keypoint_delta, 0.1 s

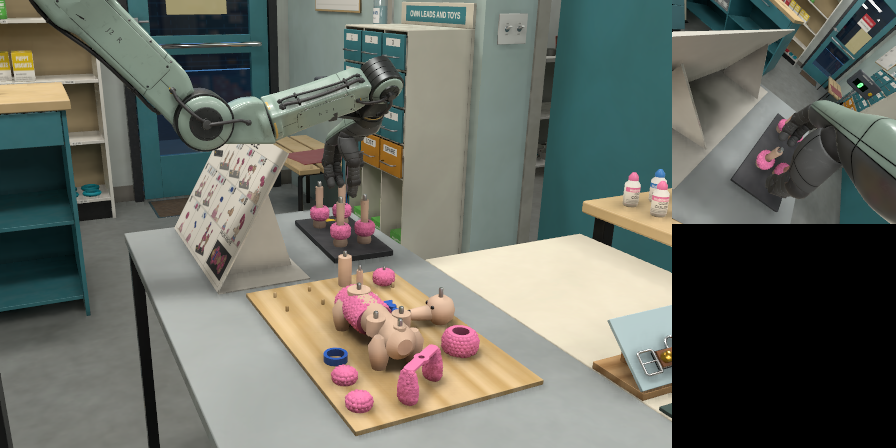R 17 381 1415, 1 100 0, -42 1 91, 62, tips 20 16 149, 31 96 150, 8 97 150, -13 49 79. Camera 1327, 0 32 95, 100 0 0

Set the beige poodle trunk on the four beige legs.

R508497443485501495513500505t500500500i500500500r500500500
